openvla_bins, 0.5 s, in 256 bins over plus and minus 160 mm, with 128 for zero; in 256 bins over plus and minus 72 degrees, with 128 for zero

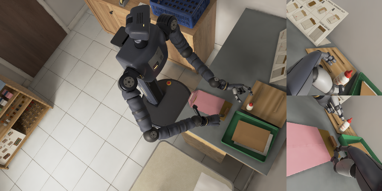R 496 176 1627, 36 31 88, 91 -32 -26, 0, tips 33 78 94, 29 110 121, 5 40 64, -10 37 58, -22 38 55. L 677 13 1551, 55 83 -10, -83 55 1, 68, tips 15 -6 124, 24 -89 125, 6 -89 125, -10 -40 66, -22 -39 60. Base. Camera 2454, -25 -35 -90

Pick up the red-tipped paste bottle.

128 128 128 128 128 128 0 128 128 128 128 128 128 128 128 128 128 128 128 128 128 128 152 163 134 128 128 128 177 128 126 128 128 130 128 128 130 128 128 128 128 128 128 128 128 128 128
